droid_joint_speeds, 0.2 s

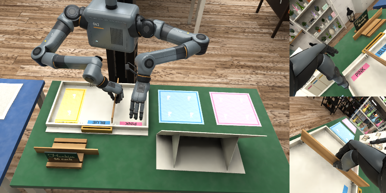R joints 59 32 -60 114 83 -68 -23, 409 117 880, 1 0 -100, -29 96 0, 1, tips 17 36 124, 24 54 125, 6 53 124, -13 51 121. L joints 25 87 -23 136 58 -71 59, 518 260 974, 0 1 -100, -100 0 0, 96, tips 17 13 122, 29 -106 123, 6 -107 125, -18 -107 121. Torso joints 591. Base. Camera 1202 413 1825, -66 -11 -74, -21 98 4

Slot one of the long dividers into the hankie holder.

[-0.02, 0.00, 0.00, 0.00, -0.01, 0.03, -0.02, 1.00, 0.000, 0.000, 0.000, 0.000, 0.000, 0.000, 0.000, 0.000, 0.000, 0.000, 0.000, 0.000, 0.01, -0.01, -0.01, 0.00, 0.00, -0.01, 0.00, 0.00, 0.000, 0.000, 0.000, 0.000, 0.000, 0.000, 0.000, 0.000, 0.000, 0.000, 0.000, 0.000, 0.000, 0.000, 0.000, 0.00]
